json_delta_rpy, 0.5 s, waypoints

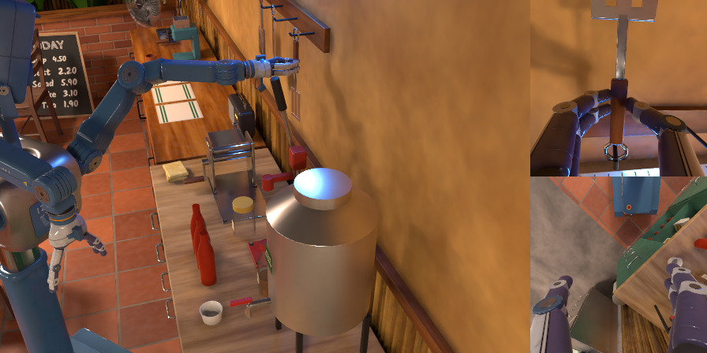R 547 -225 423, 0 0 -100, 0 100 0, 126, tips 0 -75 146, 12 74 147, -12 74 147. L 656 699 645, 64 77 -2, -77 64 0, 16, tips 0 16 144, 12 -16 146, -12 -16 146. Camera 1447 -841 1287, -43 73 -53, 87 50 -3

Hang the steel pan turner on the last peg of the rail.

{"right": {"position": {"x": 0.1, "y": 0.0, "z": 0.0}, "rotation": {"roll": 0.0, "pitch": -0.1, "yaw": 0.0}}, "left": {"position": {"x": 12.1, "y": 13.1, "z": -13.7}, "rotation": {"roll": -0.4, "pitch": 0.4, "yaw": -5.2}, "grip": 0.01, "thumb": {"thumb_x": 0.0, "thumb_y": -25.8, "thumb_z": -13.7}, "index": {"index_x": 0.0, "index_y": 20.1, "index_z": -8.4}, "middle": {"middle_x": 0.0, "middle_y": 20.2, "middle_z": -8.3}}}
